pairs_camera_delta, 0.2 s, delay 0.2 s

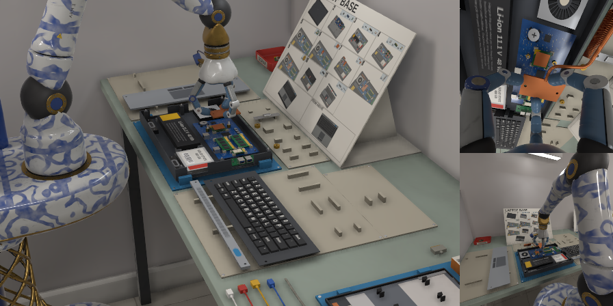R -24 -96 1855, 4 89 45, 100 -7 5, 44, tips 0 -31 133, 26 14 133, -26 14 132. Base. Camera 832, -3 -89 -46

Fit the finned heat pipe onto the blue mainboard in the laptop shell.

position x=-17 y=+3 z=+33 rotation rx=+0.3 ry=-0.2 rz=+0.2 grip=-15 thumb thumb_x=+0 thumb_y=+2 thumb_z=-1 index index_x=-6 index_y=-2 index_z=-2 middle middle_x=+6 middle_y=-1 middle_z=-2 | base forward=+0 left=+0 turn_left=+0.0
